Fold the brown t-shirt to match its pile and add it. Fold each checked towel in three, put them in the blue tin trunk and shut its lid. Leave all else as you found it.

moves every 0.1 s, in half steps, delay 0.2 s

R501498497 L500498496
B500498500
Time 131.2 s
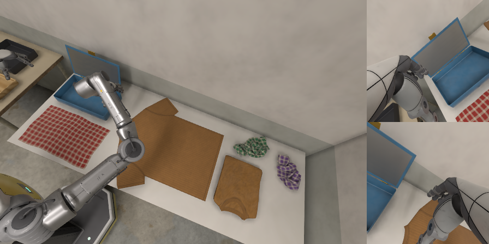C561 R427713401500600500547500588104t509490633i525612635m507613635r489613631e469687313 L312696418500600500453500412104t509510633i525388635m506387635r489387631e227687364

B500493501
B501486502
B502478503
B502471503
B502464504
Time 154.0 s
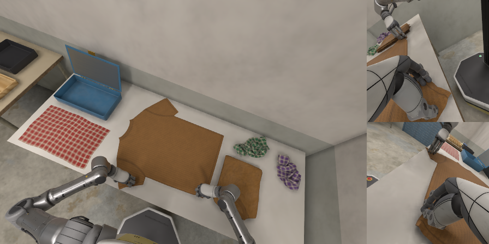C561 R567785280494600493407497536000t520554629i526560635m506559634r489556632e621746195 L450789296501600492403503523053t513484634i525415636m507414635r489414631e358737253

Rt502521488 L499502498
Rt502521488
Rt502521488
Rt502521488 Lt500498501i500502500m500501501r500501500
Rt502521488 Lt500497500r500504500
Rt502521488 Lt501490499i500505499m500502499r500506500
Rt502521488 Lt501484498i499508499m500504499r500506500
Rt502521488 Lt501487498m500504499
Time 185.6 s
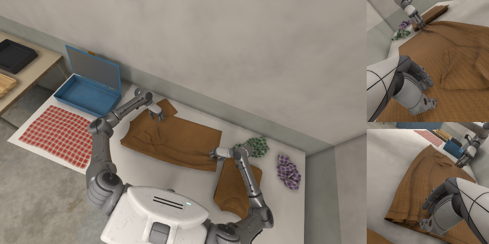C561 R596783339494600493407497536022t515532634i525570635m506570635r489570632e635740250 L489783408500600491407503536026t515471634i525428636m507428635r489428631e420724353

hold
R501498497
hold
hold
hold
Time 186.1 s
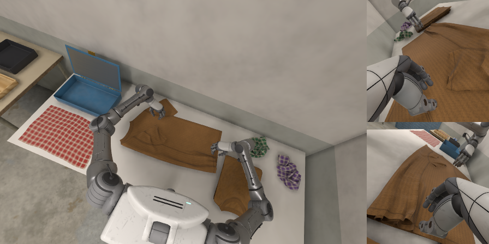C561 R597778345494600493407497536029t515528634i525573635m507573635r489574632e635737257 L490778411500600491407503536030t515473634i525426636m507426636r489426631e422721355

R500500500
L502498499
hold
R501498497
L499498498
hold
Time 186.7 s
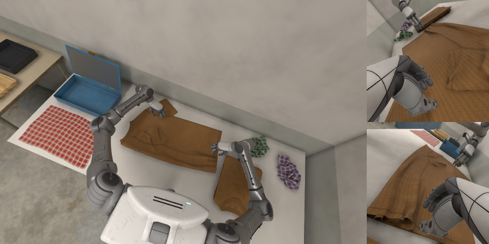C561 R597778346494600493407497536029t515528634i525573635m507573635r489574632e635737257 L490778411500600491407503536030t515473634i525426636m507426636r489426631e422721355

R494498480t500499500i500501500m500501500r500501500
R485500449
R480500427t500498500i500502500m500502500r500502500
R479498425e505516439
R480500436t500497500i500502500m500502500r500502500
R481502447
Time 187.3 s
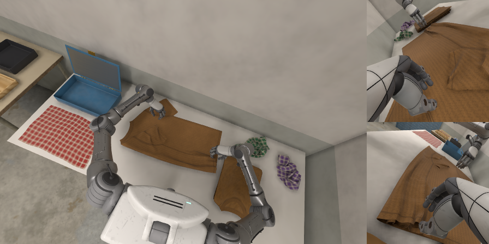C561 R595778337494600493407497536031t515527634i525574635m507575635r489575632e637739249 L490778411500600491407503536030t515473634i525426636m507426636r489426631e422721355

R486506455
R489514461
R490522467
R493526477
R494526485
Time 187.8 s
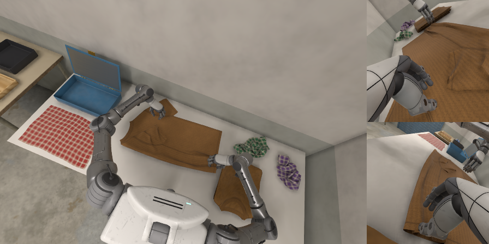C561 R591780323494600493407497537036t514525634i525576635m507576635r489577632e637741236 L490778411500600491407503536030t515473634i525426636m507426636r489426631e422721355

R496522493
R498520496
R499518498
R499514498
R500512500
